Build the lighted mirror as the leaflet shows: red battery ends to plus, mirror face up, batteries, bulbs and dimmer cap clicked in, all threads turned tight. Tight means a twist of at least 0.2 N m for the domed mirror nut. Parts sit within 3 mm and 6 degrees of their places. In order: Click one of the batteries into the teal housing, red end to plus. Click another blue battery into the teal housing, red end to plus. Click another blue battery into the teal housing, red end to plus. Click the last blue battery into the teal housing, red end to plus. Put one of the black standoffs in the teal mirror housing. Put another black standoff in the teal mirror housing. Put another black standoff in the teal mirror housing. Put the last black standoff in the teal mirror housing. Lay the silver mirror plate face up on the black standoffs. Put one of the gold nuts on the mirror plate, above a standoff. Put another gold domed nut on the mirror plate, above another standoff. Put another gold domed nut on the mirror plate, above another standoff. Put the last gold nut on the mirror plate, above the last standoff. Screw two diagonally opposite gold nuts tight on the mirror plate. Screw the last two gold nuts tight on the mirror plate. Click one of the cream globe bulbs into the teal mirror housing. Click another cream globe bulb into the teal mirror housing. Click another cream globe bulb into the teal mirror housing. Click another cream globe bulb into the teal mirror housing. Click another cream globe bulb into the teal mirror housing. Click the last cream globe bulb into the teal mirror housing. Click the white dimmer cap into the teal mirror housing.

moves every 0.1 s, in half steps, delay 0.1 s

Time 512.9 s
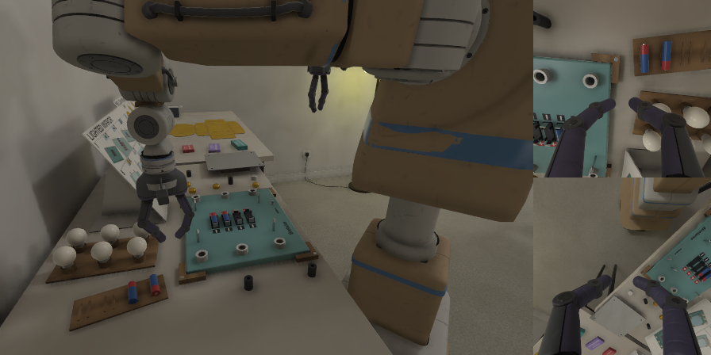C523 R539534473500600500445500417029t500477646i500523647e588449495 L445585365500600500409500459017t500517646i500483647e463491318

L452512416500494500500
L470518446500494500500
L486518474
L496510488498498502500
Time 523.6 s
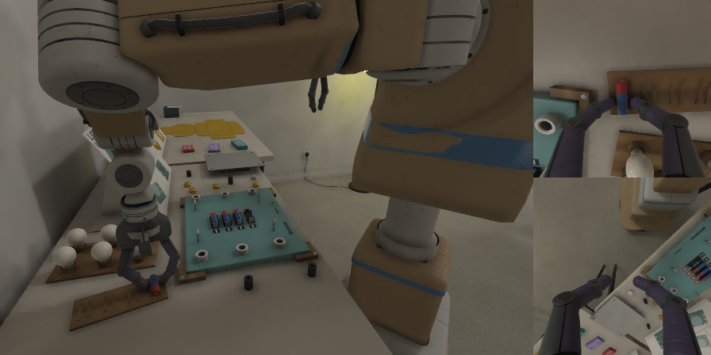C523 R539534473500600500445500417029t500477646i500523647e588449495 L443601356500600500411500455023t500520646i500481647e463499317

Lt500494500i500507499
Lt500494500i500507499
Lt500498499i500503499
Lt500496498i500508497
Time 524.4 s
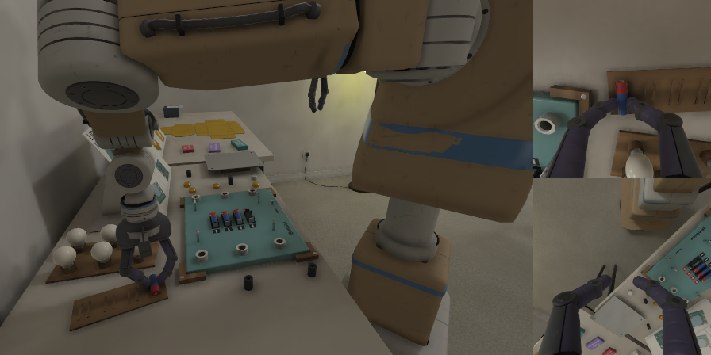C523 R539534473500600500445500417029t500477646i500523647e588449495 L443601356500600500411500455009t500513646i500488647e463498317

L507464505502516500500
L512454510500542500500e497466507
L520450523500566500500e498460516
L532452540500582500500e498462529
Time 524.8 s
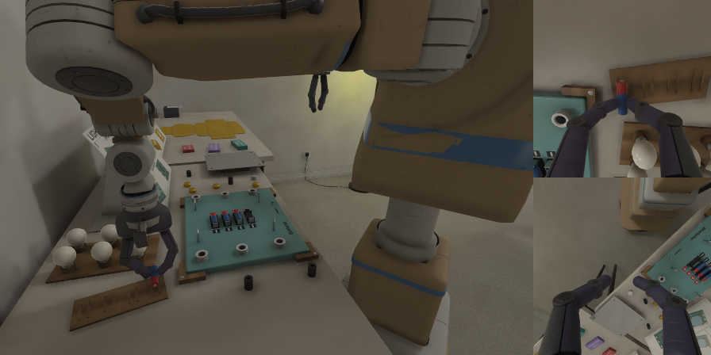C523 R539534473500600500445500417029t500477646i500523647e588450494 L445594357499600500403499474009t500513646i500488647e463492316

L541460549500588500500
L546470556498592500500
L547478558498592500500
L549484560500594498500
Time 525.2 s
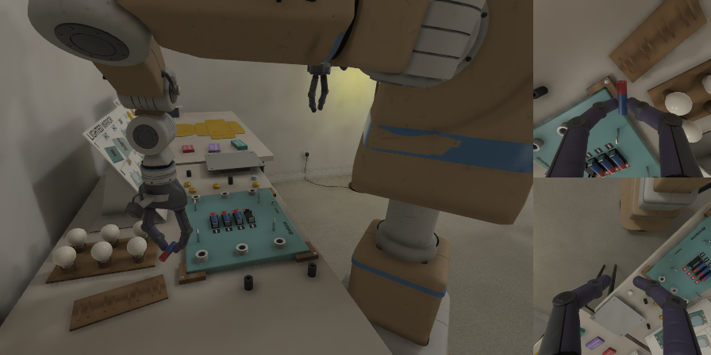C523 R539534473500600500445500417029t500477646i500523647e588450494 L453587368499600500408499538009t500513646i500488647e463486326

L549490560500592498500
L549492562500594500500e510482569
L549494560502592500500
L549494560502592500500
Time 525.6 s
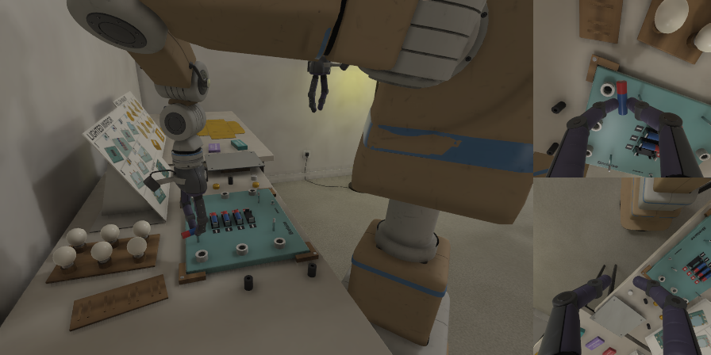C523 R539534473500600500445500417029t500477646i500523647e588449494 L463585381500600500453500588009t500513646i500488647e465483339

L549496558500590500500
L549498560500592500500
L549498560502594500500
L549496558502592500500
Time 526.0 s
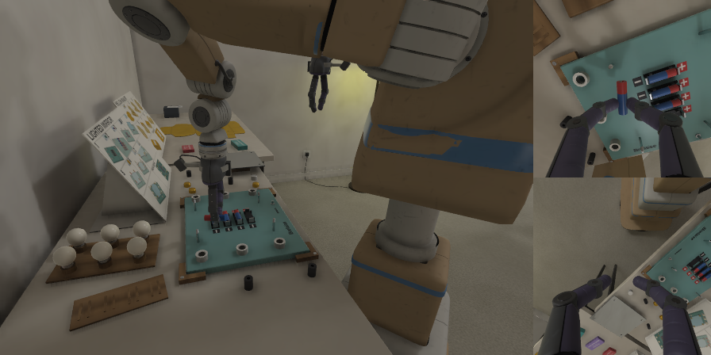C523 R539534474500600500445500417029t500477646i500523647e588450494 L473585394500600500518500598009t500513646i500488647e469481353

L549496558502592500500
L547500560500592500500
L544504556500588500500e537504559
L541508549502580500500e533510550
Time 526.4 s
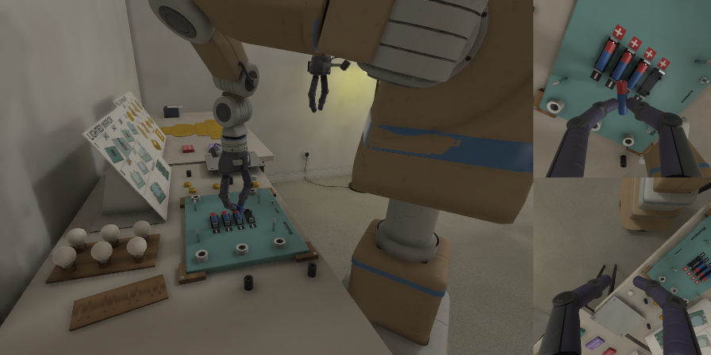C523 R539534474500600500445500417029t500477646i500523647e588449494 L483585407500600500576500565009t500513646i500488647e477480366

L531510536502564500500e525516537
L517514518502542500500e513522520
L507510505502524500500e505520509
L502504500e500512502
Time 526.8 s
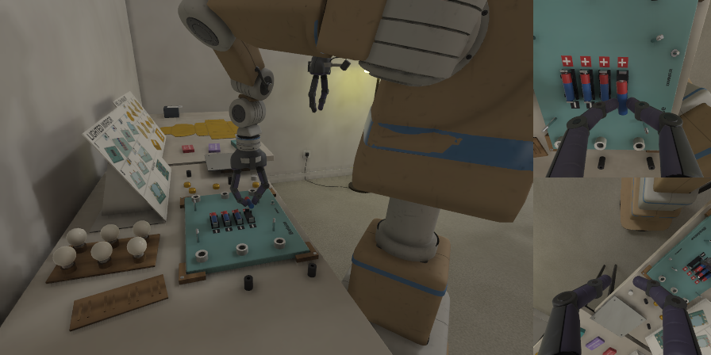C523 R539534474500600500445500417029t500477646i500523647e588449494 L488588414501600500596500529009t500513646i500488647e480484371

Le498508498
hold
hold
L497508496
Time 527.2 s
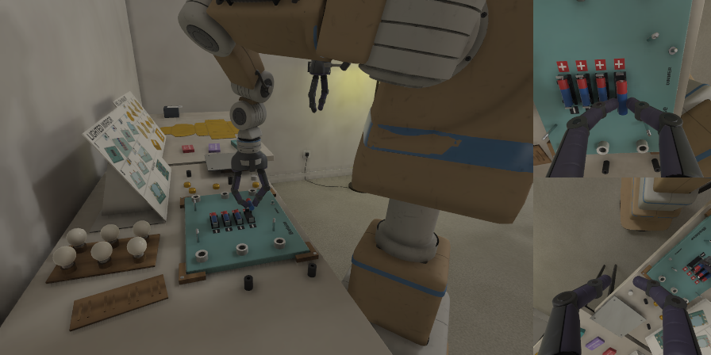C523 R539534474500600500445500417029t500477646i500523647e588450494 L488589414500600500596499527009t500513646i500488647e480484371

L495522495
L497524494500498502500
L501520496
L502516498500500500500
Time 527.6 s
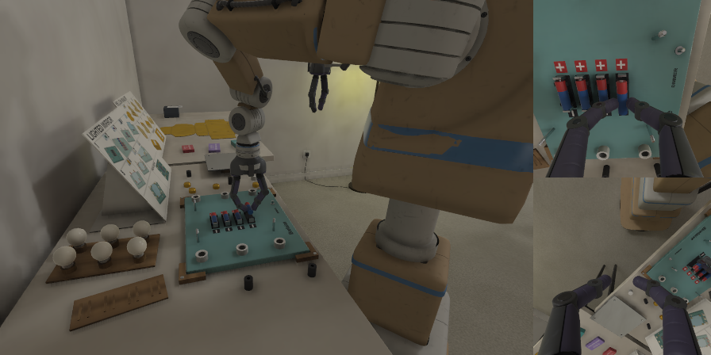C523 R539534474500600499445500417029t500477646i500523647e588450494 L488593414500600500596500528009t500513646i500488647e480488372

L500514498
L501512496
L502510498
L500510498
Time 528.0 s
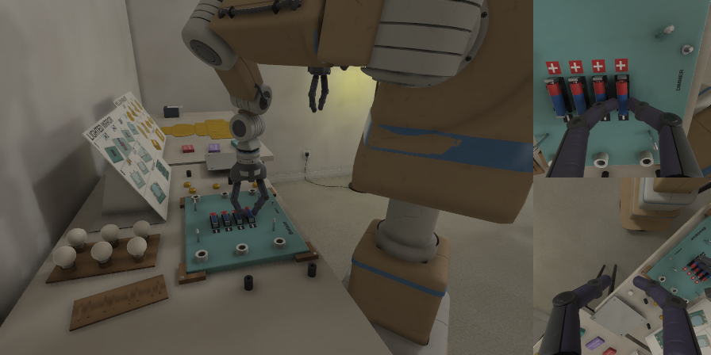C523 R539534474500600500445500417029t500477646i500523647e588450494 L488596414500600500596500528009t500513646i500488646e481490372

L499510496
L499508496
Li500510497
L499500496
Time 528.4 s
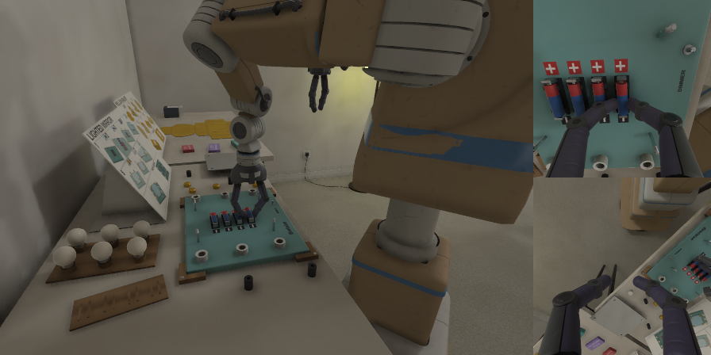C523 R539534474500600500445500417029t500477646i500523647e588450494 L488597414500600500596500528009t500514646i500489646e481491372

L499494496
hold
hold
hold
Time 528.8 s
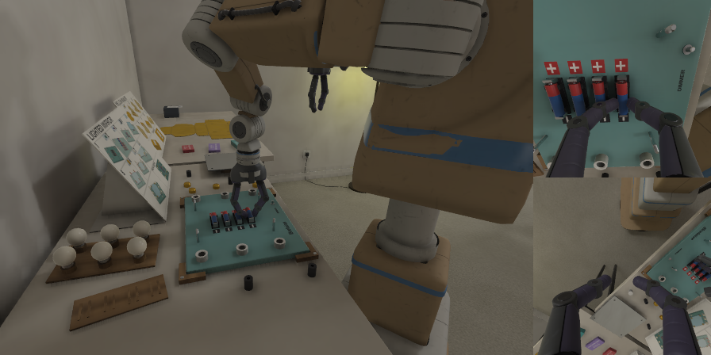C523 R539534474500600499445500417029t500477646i500523647e588450494 L488597414500600500596500528009t500514646i500489647e481490372

Lt500495498i500505498
Lt500501500i500501500
Lt500502500i500498500
Lt500503500i500496500
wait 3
Li500497501
L500496500
L500496502i500496501
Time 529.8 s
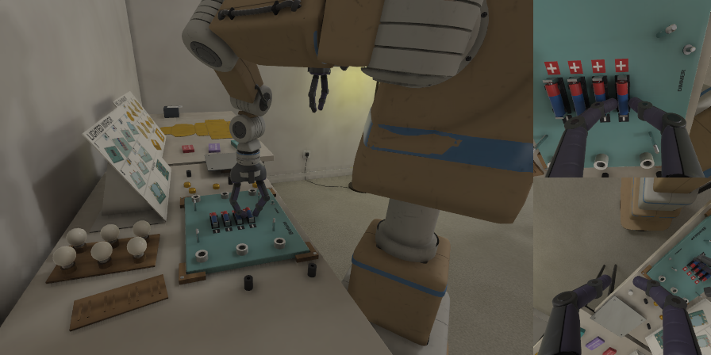C523 R539534474500600499445500417029t500477646i500523647e588450494 L488597414500600500596500528015t500518646i500486646e481490372

L499496506
L497496510
L495496511
L499496504
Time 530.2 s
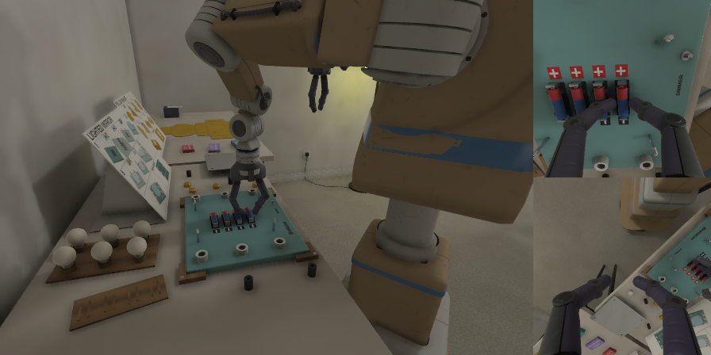C523 R539534474500600500445500417029t500477646i500523647e588450494 L487596416500600500596500528017t500518646i500484647e482490374

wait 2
Li500500499
Li500500499
L497498494i500501500
Li500500501
